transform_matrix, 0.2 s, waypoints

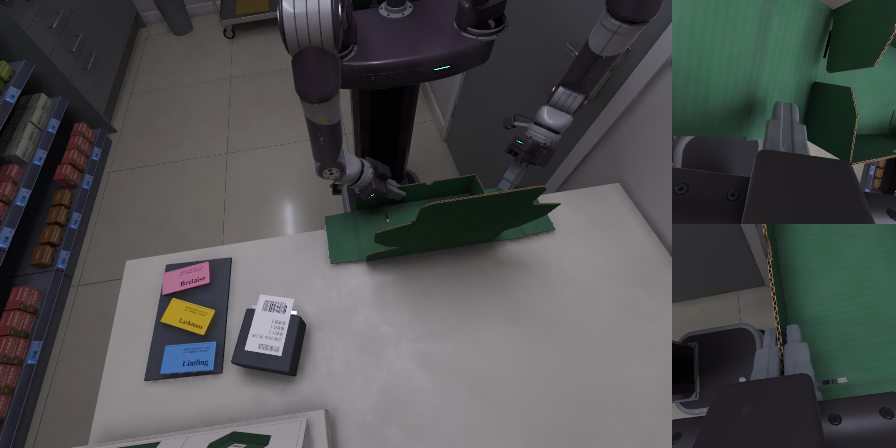R 386 -78 908, 1 71 -70, 100 0 1, 7. L 419 185 908, 40 -47 -78, -1 -86 51, 0. Base. Camera 852 -238 1605, -50 -1 -87, 13 99 -9
right matrix: -0.007 1.000 0.012 0.386 0.702 -0.003 0.713 -0.078 0.713 0.014 -0.702 0.908; gripper: 0.007
left matrix: 0.915 -0.011 0.402 0.419 0.199 -0.857 -0.475 0.185 0.350 0.515 -0.783 0.908; gripper: 0.000
base: 0.000 0.000 0.000

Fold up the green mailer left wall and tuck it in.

right matrix: -0.001 1.000 0.005 0.385 0.696 -0.003 0.718 -0.078 0.718 0.004 -0.696 0.906; gripper: 0.000
left matrix: 0.864 -0.001 0.504 0.362 0.199 -0.919 -0.341 0.189 0.464 0.395 -0.793 0.886
